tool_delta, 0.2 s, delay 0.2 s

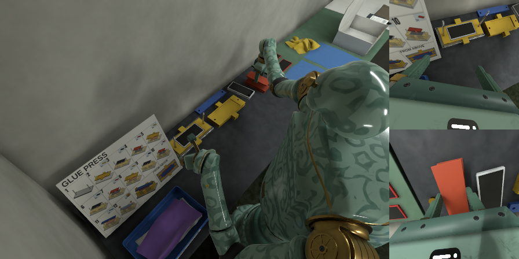R 374 929 1080, 0 100 1, -62 0 -78, 55. L 4 810 481, -15 78 60, 97 -1 26, 110. Base. Camera 992, 0 80 60, 100 0 0

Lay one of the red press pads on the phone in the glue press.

R499510485500500489487 L500500500
